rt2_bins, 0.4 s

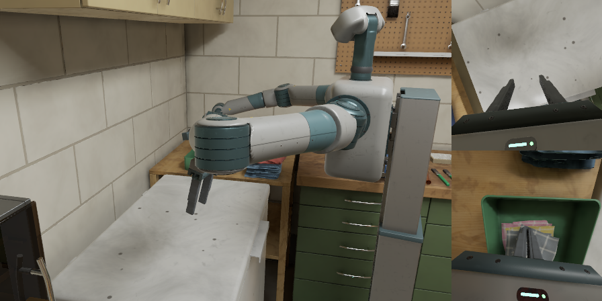R 737 -435 29, 0 0 -100, -8 100 0, 4. L 458 339 166, 24 1 -97, 0 -100 -1, 68. Base. Camera -35 1243 665, 38 -87 -30, -91 -40 1

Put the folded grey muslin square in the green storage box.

0 128 127 141 129 128 87 233 128 128 128 128 128 128 119 128 128 128
